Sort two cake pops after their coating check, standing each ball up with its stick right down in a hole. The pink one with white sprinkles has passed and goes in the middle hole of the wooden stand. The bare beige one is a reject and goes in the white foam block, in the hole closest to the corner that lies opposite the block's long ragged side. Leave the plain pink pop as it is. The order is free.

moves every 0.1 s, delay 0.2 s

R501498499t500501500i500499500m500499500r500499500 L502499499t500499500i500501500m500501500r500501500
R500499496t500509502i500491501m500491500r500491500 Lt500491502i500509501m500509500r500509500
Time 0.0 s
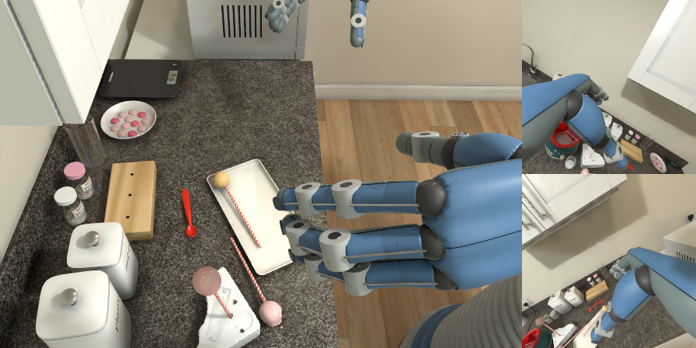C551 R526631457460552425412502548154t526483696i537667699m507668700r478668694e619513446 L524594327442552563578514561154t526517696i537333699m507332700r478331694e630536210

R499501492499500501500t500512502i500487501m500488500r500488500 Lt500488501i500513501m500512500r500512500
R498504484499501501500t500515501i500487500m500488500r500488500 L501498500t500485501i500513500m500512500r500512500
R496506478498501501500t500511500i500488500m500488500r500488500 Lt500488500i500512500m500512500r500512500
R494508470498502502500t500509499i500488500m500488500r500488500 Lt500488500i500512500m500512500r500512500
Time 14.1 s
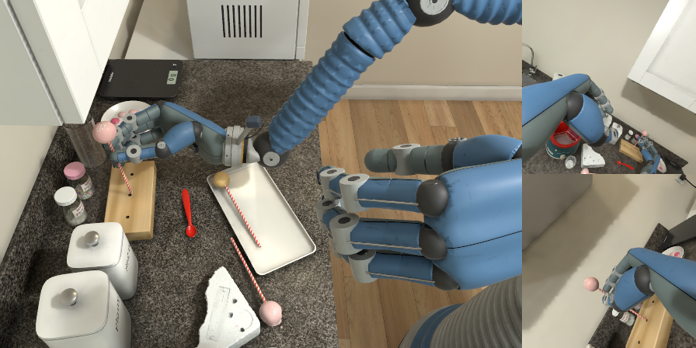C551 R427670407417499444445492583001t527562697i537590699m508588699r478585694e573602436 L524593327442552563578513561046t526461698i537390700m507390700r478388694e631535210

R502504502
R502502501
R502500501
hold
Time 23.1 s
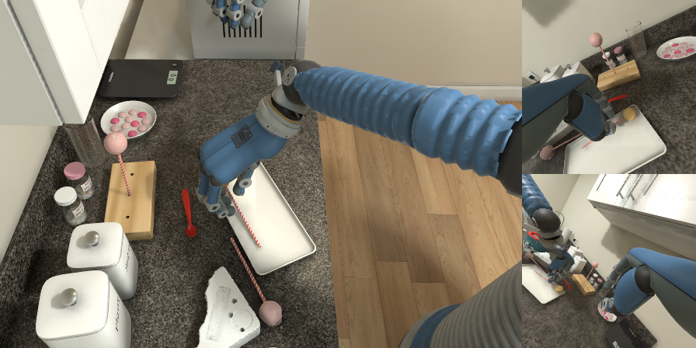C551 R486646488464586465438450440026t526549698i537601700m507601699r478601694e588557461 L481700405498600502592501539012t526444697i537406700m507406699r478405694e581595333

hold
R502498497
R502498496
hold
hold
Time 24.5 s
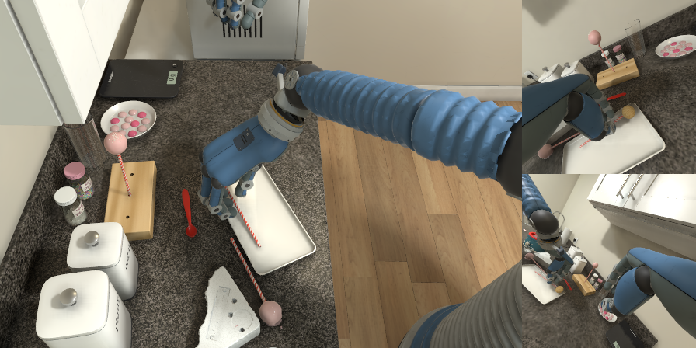C551 R487646488464586465438450440026t526549698i537601700m507601699r478601694e588557461 L482702405498600503593501538012t526444697i537406700m507406699r478405694e581594332

L504504499
L505504500e502523508
L505503499e501523505
L505504499e501524505
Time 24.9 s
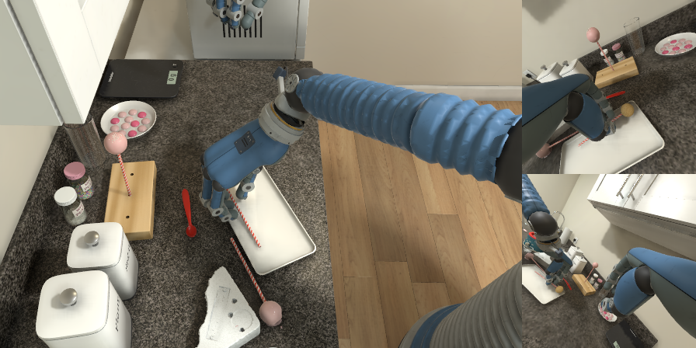C551 R487646488464586465438450440026t526549698i537601700m507601699r478601694e588557461 L483704405499600503593500538012t526444697i537406700m507406699r478405694e581596333

L504504498
L503504499
L502502499
L503498497m500499501
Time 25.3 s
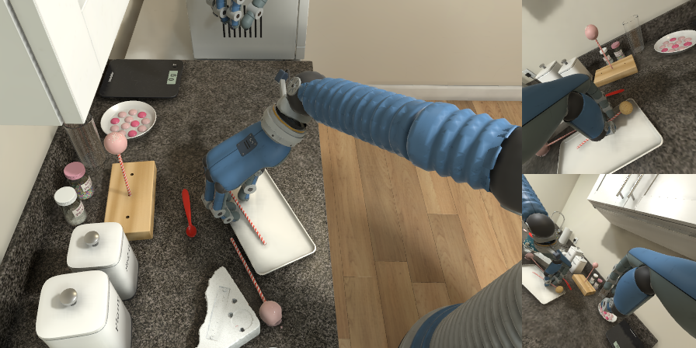C551 R487646488464586465438450440026t526549698i537601700m507601699r478601694e587557461 L484706405499600503592500538012t526444697i537406700m507406699r478405694e580598331

L502497498t501500501
Lt501501501
L502498498
hold
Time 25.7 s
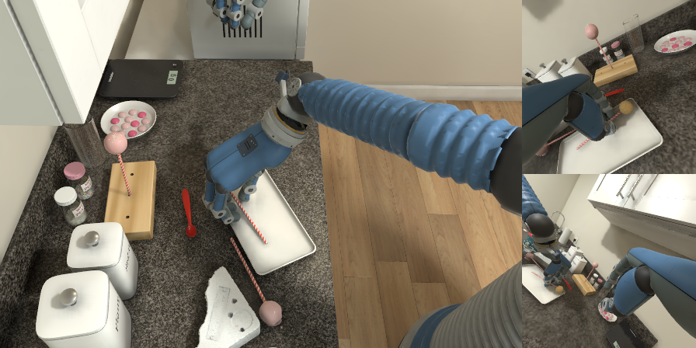C551 R487646488464586465438450440026t526549698i537601700m507601699r478601694e587557461 L484706405498600503592500538012t526444698i537406700m507406699r478405694e580598331

hold
L502498498t500498500i500501500m500501500r500502500
L501498499t500494500i500505500m500505500r500505500
Lr500505500
Lt500494500i500505500m500505500r500505500
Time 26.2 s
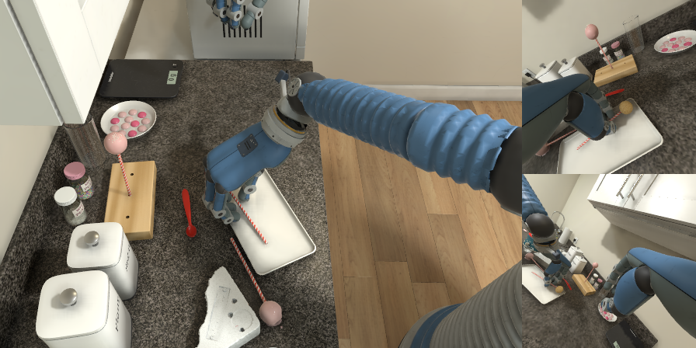C551 R487646488464586465438450440026t526549698i537601700m507601699r478601694e587557461 L484706405498600503592500538012t527444698i537406700m507406700r478406694e580598331

Lt500500499i500500499m500505500r500505500
Lt500497499i500502499m500500499r500505500
L502499498t500493498i500504499m500499499
Lt500492498i500505499
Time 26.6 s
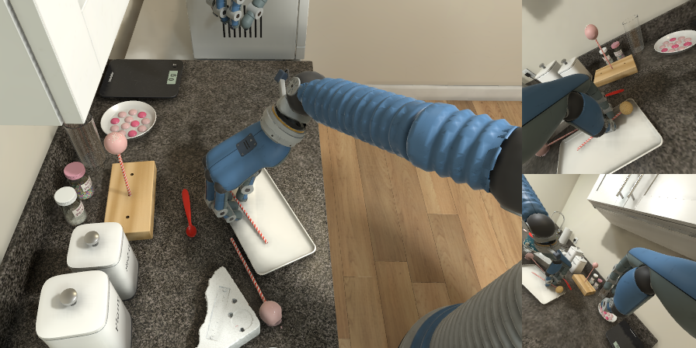C551 R487646488464586465438450440026t526549698i537601700m507601699r478601694e587557461 L483706405499600503592500538003t527440699i537409700m507413700r478413694e580599331

Lm500501500
hold
hold
L503496498
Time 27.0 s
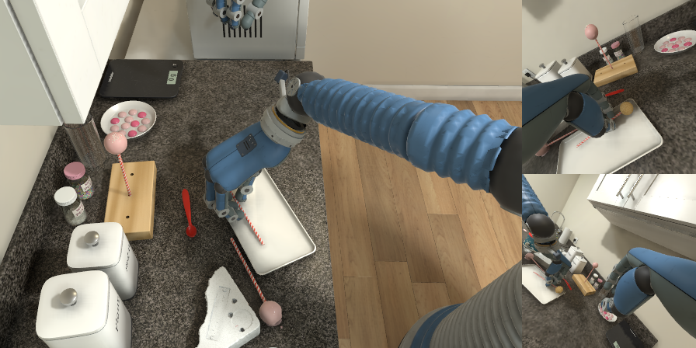C551 R487646488464586465438450440026t526549698i537601700m507601699r478601694e587557461 L483706405499600503592500538002t527438698i537410700m507412699r478416694e580599331

L503492498
L502487498
L502482498
L502482498
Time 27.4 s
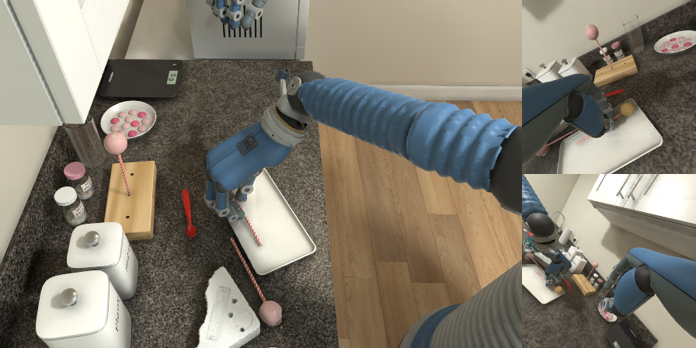C551 R487646488464586465438450440026t526549698i537601700m507601699r478601694e587557461 L483705405498600503592500538001t526438698i537410700m507412699r478416694e580598331

L502484498
L502489499
L502493499
L503497499
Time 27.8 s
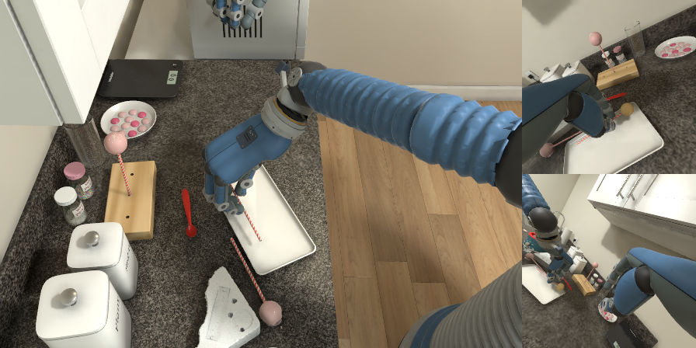C551 R487646488464586465438450440026t526549698i537601700m507601699r478601694e587557461 L483700405498600503593501538001t526438698i537410700m507412699r478416694e580594330

hold
hold
L503492496502498502500
L503484494504496505500t501495499m500502499
L505473490506494510500
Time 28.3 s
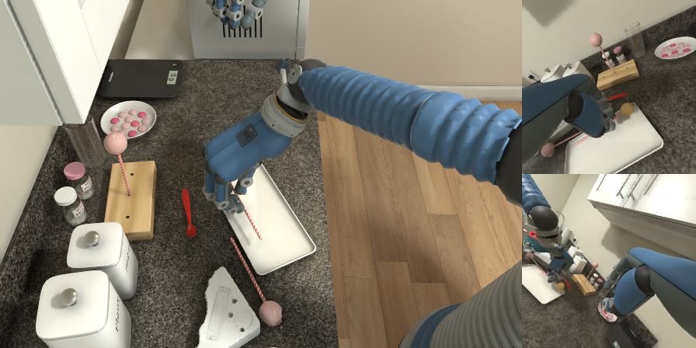C551 R487646488464586465438450440026t526549698i537601700m507601699r478601694e587557461 L483699405498600503593500538001t526438698i537410700m507412699r478416694e580594330

L505465487508492513500
L507459485509490514500
L507457484510489515500
L507457483510488515500
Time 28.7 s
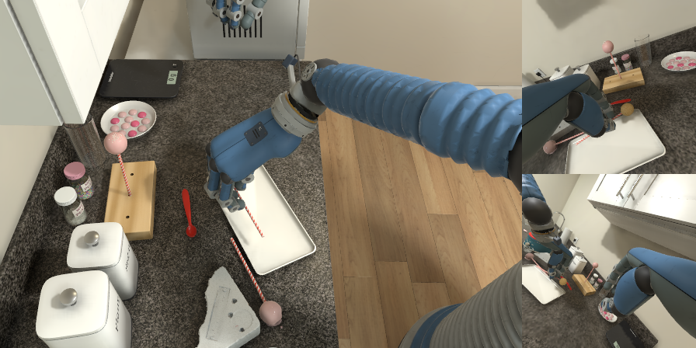C551 R487646488464586465438450440026t526549698i537601700m507601699r478601694e587557461 L484692403487599509589508544001t526438698i537410700m507412699r478416694e578583324

L506458481510488515500
L506460478510488515500
L507462474510488515500
L508467468510488515500
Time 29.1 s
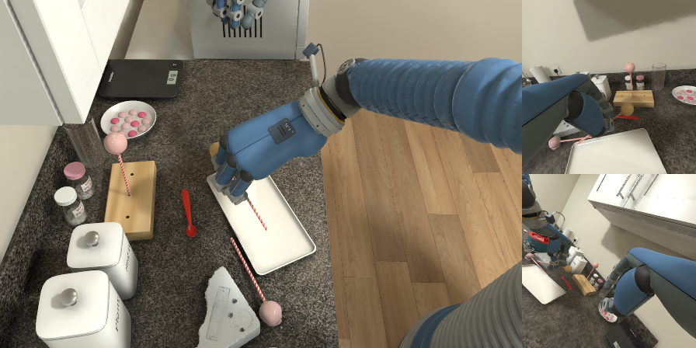C551 R487646488464586465438450440026t526549698i537601700m507601699r478601694e587557461 L485677399465592519580518557001t526438698i537410700m507412699r478416694e580568318

L508471465510488515500
L507477460510488515500
L507482458510487516500
L508489456510487516500
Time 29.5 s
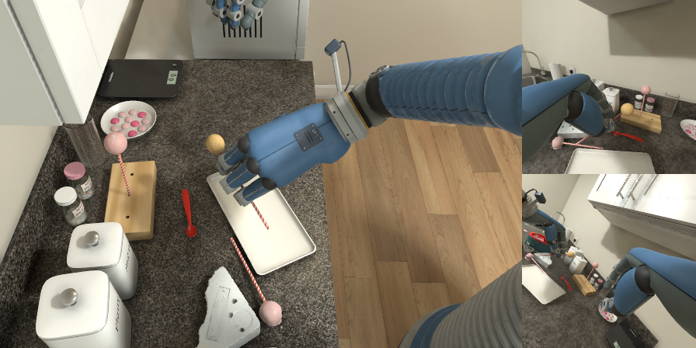C551 R487646487464586465438450440026t526549698i537601700m507601699r478601694e587557461 L486664389445580525567524570001t526438698i537410700m507412699r478416694e582558313

L508493455510487516500
L508498454511487516500
L507501454511487517500
L507504454511487517500
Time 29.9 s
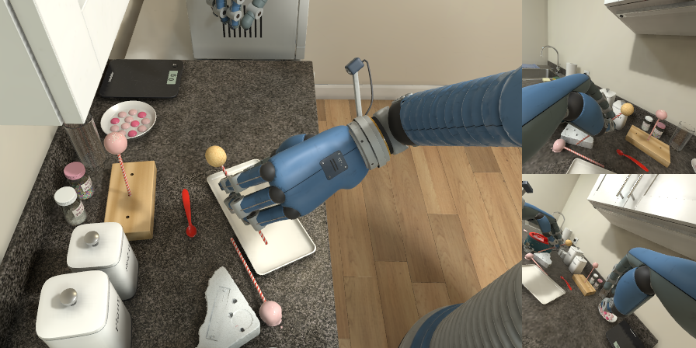C551 R487646488464586465438450440026t526549698i537601700m507601699r478601694e587557461 L488659374427563526551526582001t526438698i537410700m507412699r478416694e582556309

L507505454510487517500
L507505454510487517500
L507505454510487517500
L507505455511487517500
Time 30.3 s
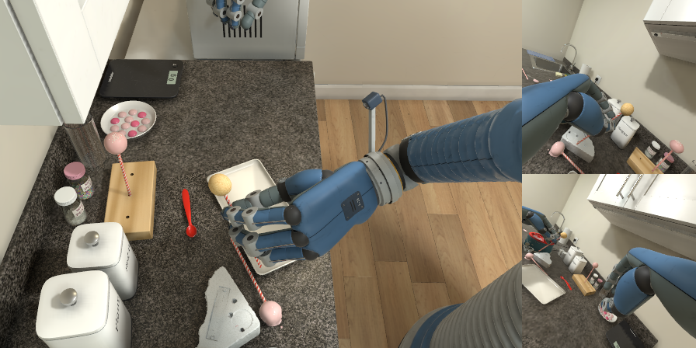C551 R487646488464586465438450440026t526549698i537601700m507601699r478601694e587557461 L489658358412543522533522592001t526438698i537410700m507412699r478416694e579562307

L506505455511487517500t502495499m501503499
L506507458510487517500
L505510461509488515500e493533506
L504515468507491511500e496528512
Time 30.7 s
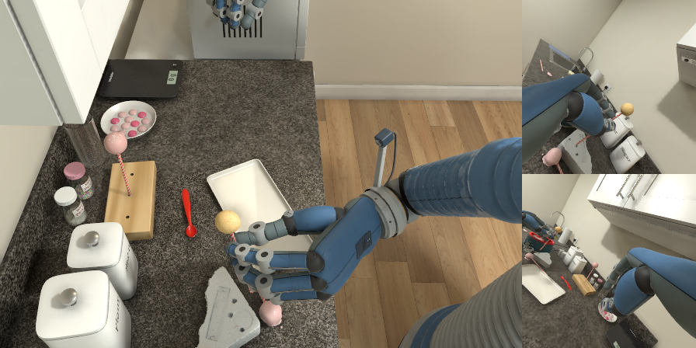C551 R487646488464586465438450440026t526549698i537601700m507601699r478601694e587557461 L491659342403521513516514598001t527438698i537411700m507412699r478416694e575572305

L503519477505495507500e497525511
L503523487502497503500e496528506
L502522493
L502515497
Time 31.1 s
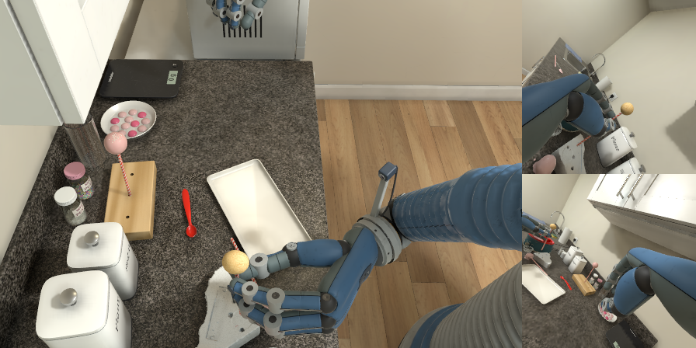C551 R487646488464586465438450440026t526549698i537601700m507601699r478601694e587557461 L491663330400505504504506600001t527438699i537411700m508413699r478416694e574580306

hold
hold
hold
hold
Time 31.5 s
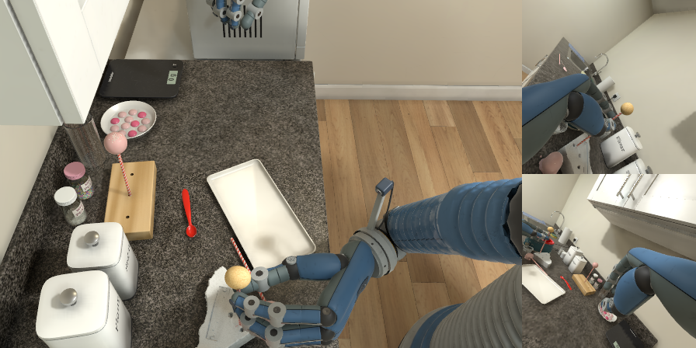C551 R487646488464586465438450440026t526549698i537601700m507601699r478601694e587557461 L492670329400504502502506600001t527438699i537411700m508413699r478416694e573587307

hold
hold
L501498498
L501498496
hold
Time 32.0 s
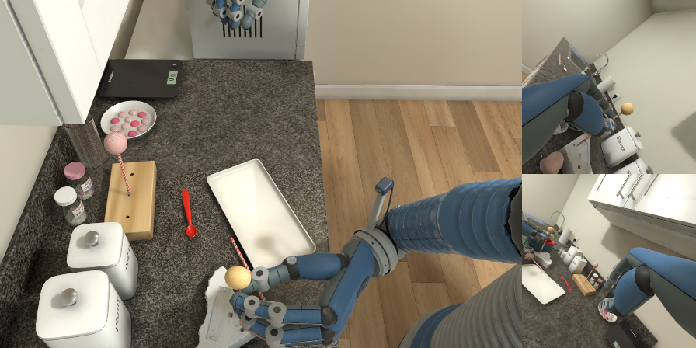C551 R487646488464586465438450440026t526549698i537601700m507601699r478601694e587557462 L492670329400505502502506600001t527438699i537411700m508413699r478416694e573586307

hold
hold
L501499499
L501500499499500500500
L501501500497500499500
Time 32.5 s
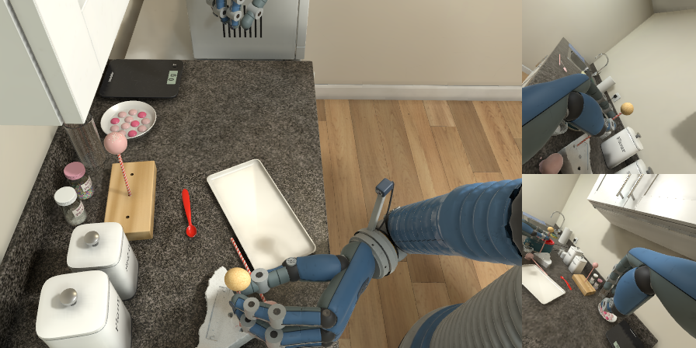C551 R487646488464586465438450440026t526549698i537601700m507601699r478601694e587557462 L492669328400505502502506600001t527438699i537411700m508413699r478416694e573586306

L501502499
L501502499
L502502499
L502501499
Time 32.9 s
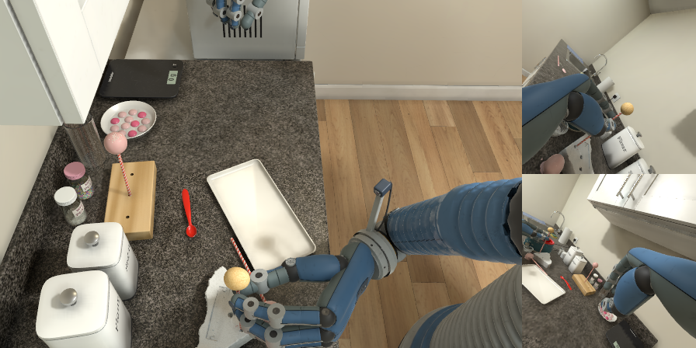C551 R487646488464586465438450440026t526549698i537601700m507601699r478601694e587557462 L491670328400506502502509600001t527438699i537411700m508413699r478416694e573587307

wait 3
L501499499
hold
L501500499
L502500499
L502500499
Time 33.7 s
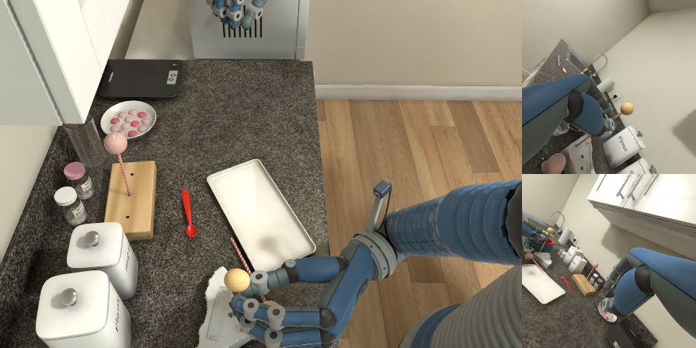C551 R487646488464586465438450440026t526549698i537601700m507601699r478601694e587557462 L491671328400506502502509600001t527438699i537411700m508413699r478416694e573588307

L502500499
hold
L501500499
L501501499
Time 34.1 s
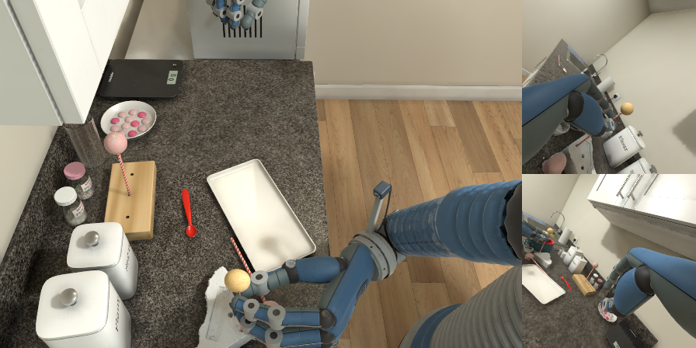C551 R487646488464586465438450440026t526549698i537601700m507601699r478601694e587557462 L492672328400506502502509600001t527438699i537411700m508413699r478416694e573588307

L501503499
L502505499
L502505499
L502505499
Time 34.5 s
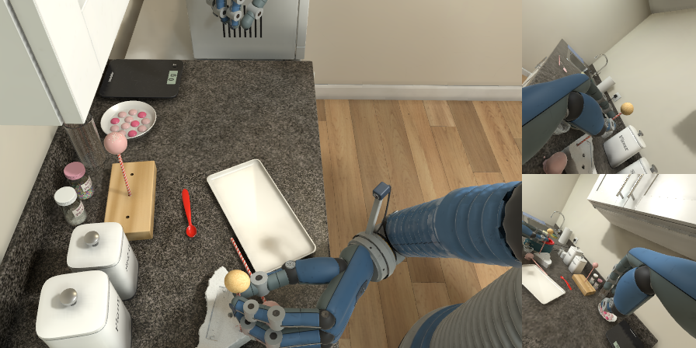C551 R487646488464586465438450440026t526549698i537601700m507601699r478601694e587557462 L492673328400506502502509600001t527438699i537411700m508413699r478416694e573589307

L501504499
L501505499
L501505498
L502506498
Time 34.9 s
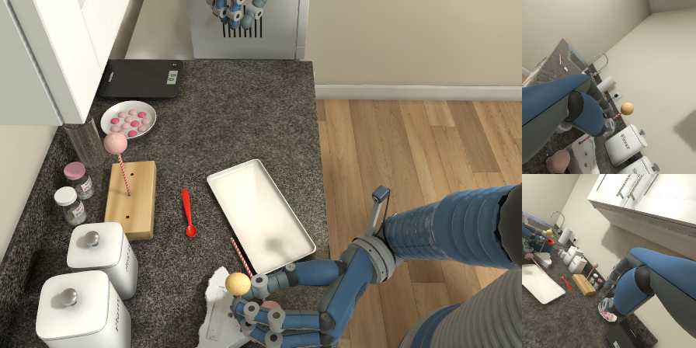C551 R487646488464586465438450440026t526549698i537601700m507601699r478601694e587557462 L492675328400506502502509600001t527438699i537411700m508413699r478416694e572591308

L502505498
L502505499
L501504499
L501504499
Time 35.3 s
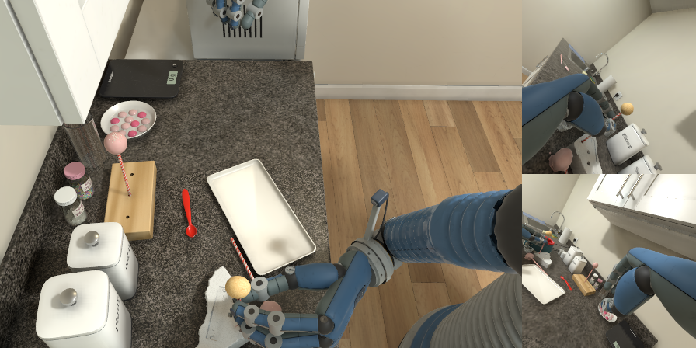C551 R487646488464586465438450440026t526549698i537601700m507601699r478601694e587557462 L492678328400506502502509600001t527438699i537411700m508413699r478416694e572593308

hold
hold
hold
Lt500496498i500502499m500501499
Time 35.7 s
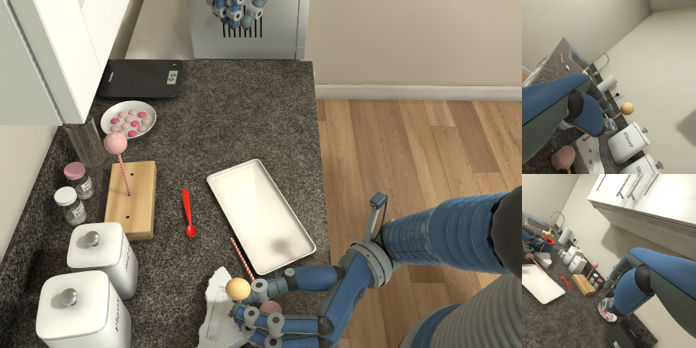C551 R487646488464586465438450440026t526549698i537601700m507601699r478601694e587557461 L492679328400505502502509600001t527438699i537411700m508413699r478416694e572595309

Lt500499500i500501500
Lt500501500i500499500m500499500r500499500
Lt500502500i500498500m500498500r500497500
Lt500503500i500496500m500496500r500496500
Lt500504500i500496500m500495500r500495500
Lt500506500i500496500m500494501r500490500
Lt499504500
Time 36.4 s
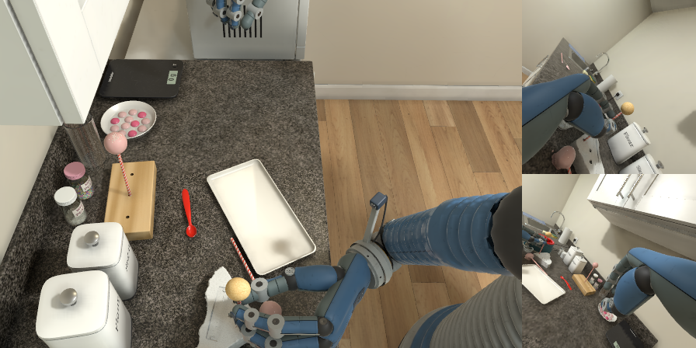C551 R487646488464586465438450440026t526549698i537601700m507601699r478601694e587557462 L492680328400506502502509600006t527441699i537408700m508411699r478413694e572595309

hold
Lt499501499
L503498499t500503499i500498500m500497500r500498500
L510498499t500505500i500495500m500494500r500495500
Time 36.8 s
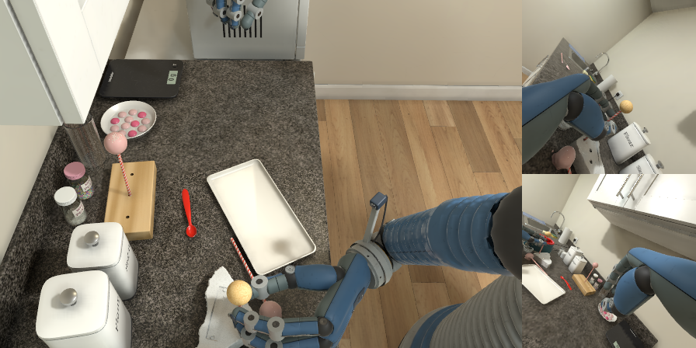C551 R487646488464586465438450440026t526549698i537601700m507601699r478601694e587557462 L492679328400506502502509600016t527446699i537404700m508405700r478403694e572595309

L520497498t500504500
L528495498499501498500
L532493497499503495500
L533488497498505490500
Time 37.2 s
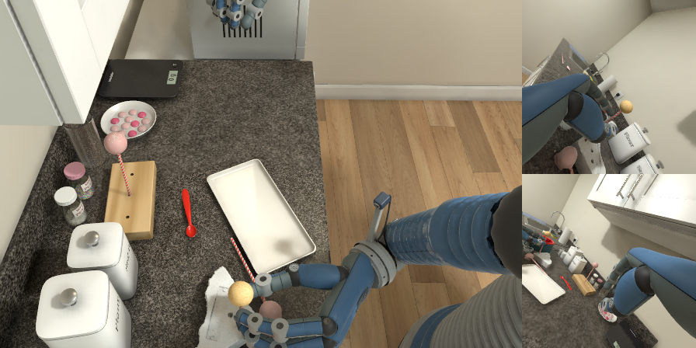C551 R487646488464586465438450440026t526549698i537601700m507601699r478601694e587557462 L494679328400506502502509600025t526450698i537400700m508400700r478399694e572594309

L533483497497507485500t500504500i500496500m500496500r500496500e505453491
L532478497496508482500t500510500i500491500m500491500r500491500e509441489
L530474496496509480500e513435483
L528471496496509480500r500495500
